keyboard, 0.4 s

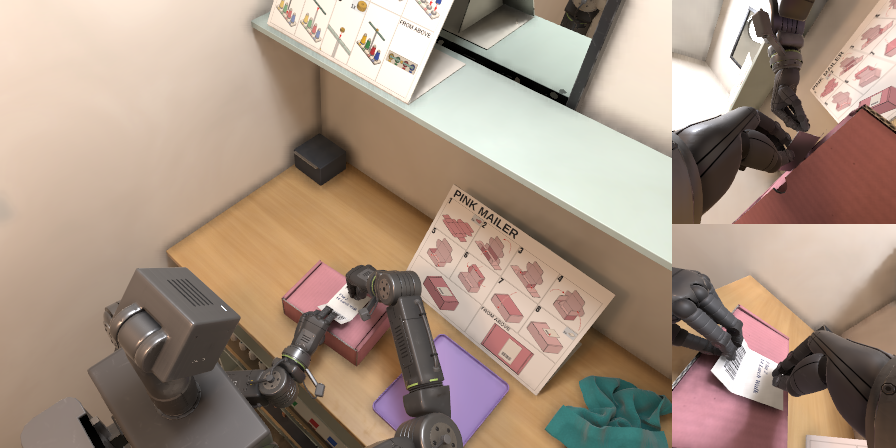R 44 1084 694, -8 99 10, -59 -13 79, 0, tips 13 34 104, 18 42 106, 4 41 105, -11 43 102, -23 44 92. L -14 1107 646, 39 50 78, -30 87 -40, 0, tips 13 -37 103, 20 -47 105, 5 -46 104, -9 -36 47, -18 -35 43. Base. Camera 2052, 0 77 64, 100 0 0

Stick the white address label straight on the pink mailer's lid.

R> a4 f34 w1
